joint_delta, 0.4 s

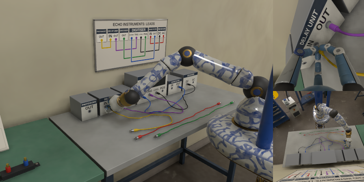R joints -23 65 31 77 63 -53 121, 692 362 919, 86 -2 -51, -51 0 -86, 5, tips 0 -6 145, 11 5 145, -12 5 145. Torso joints 566. Base. Camera -330 1025 1435, 72 -61 -33, -64 -77 2

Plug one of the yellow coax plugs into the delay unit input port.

R500504499491501503495495t500503498i478495487m521494488 B500500500
